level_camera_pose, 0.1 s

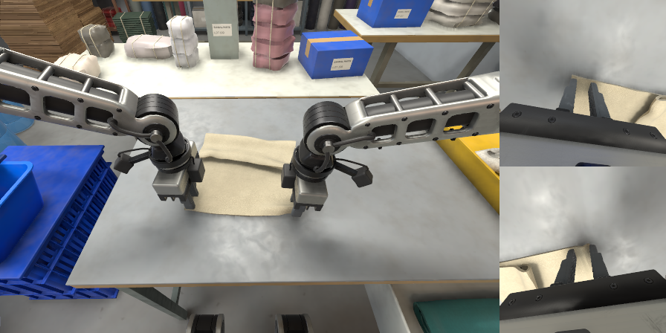R 101 405 245, -4 100 0, -7 0 -100, 25. L -129 403 261, 4 100 -1, 7 0 100, 22. Base. Head 0 49. Camera 1160, 0 75 66, 100 0 0
R525601311496600500493500400025 L468601315504600499507500600022 B500500500 E500500

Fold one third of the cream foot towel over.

R525602312496600500493500400016 L468601316504600499507500600018 E500499
